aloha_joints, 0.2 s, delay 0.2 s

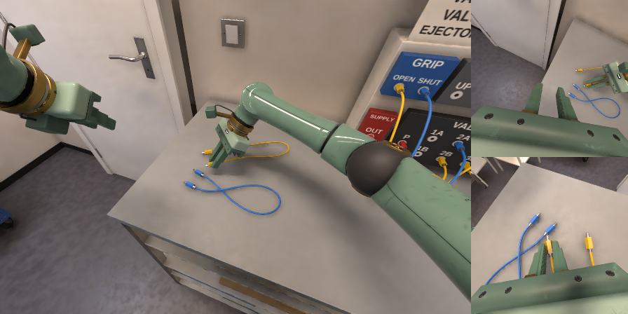R joints 83 4 -72 52 126 -92 -41, 573 61 865, -20 54 -82, 94 35 0, 13. L joints 84 62 -49 130 109 -117 91, 504 270 1054, 58 -6 -82, -10 -99 0, 28. Torso joints 252. Base. Head 0 46. Camera 184 0 1287, 69 0 -72, 0 -100 0
[1.462, 1.089, -0.850, 2.263, 1.898, -2.034, 1.596, 0.25, 1.455, 0.070, -1.260, 0.912, 2.191, -1.612, -0.721, 0.12, 0.252, 0.000, 0.000, 0.000, 0.000, 0.803]

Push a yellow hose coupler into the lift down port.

[1.463, 1.088, -0.851, 2.263, 1.898, -2.035, 1.598, 0.25, 1.575, 0.203, -1.225, 1.160, 2.246, -1.580, -0.403, 0.00, 0.252, 0.000, 0.000, 0.000, 0.000, 0.801]
